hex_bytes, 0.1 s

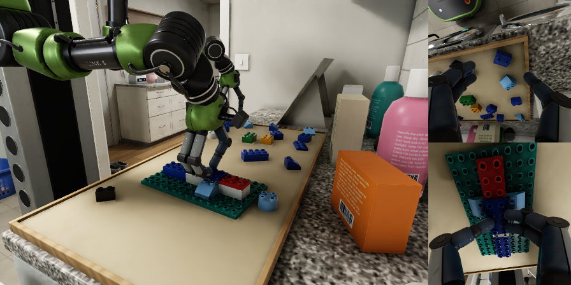R -10 203 452, 1 100 0, -59 1 -81, 14, tips 0 -16 129, 12 15 131, -12 15 131. L 68 178 973, 7 98 -18, 74 7 67, 78, tips 0 49 146, 12 -47 147, -12 -46 147. Base. Camera 251, 0 30 95, 100 0 0

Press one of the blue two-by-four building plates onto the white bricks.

7FF801823800800800FFF8008008008008008008008008008008008008008008008A88007D68008008347FF80082F7FF800800800
